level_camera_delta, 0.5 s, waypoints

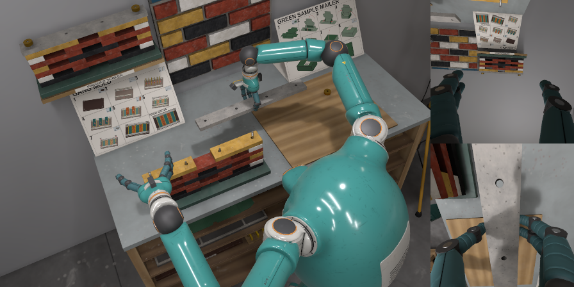R 23 1229 1255, 0 100 0, -40 0 92, 49, tips 0 -34 145, 12 33 147, -12 33 146. L -297 960 748, -40 24 88, -91 0 -41, 126, tips 0 75 145, 12 -74 147, -12 -74 147. Base. Camera 1421, -8 76 65, 99 10 0

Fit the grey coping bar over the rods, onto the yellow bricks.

R364448360500500500485t500535486i500471491m500472491 L500500499 B500500500
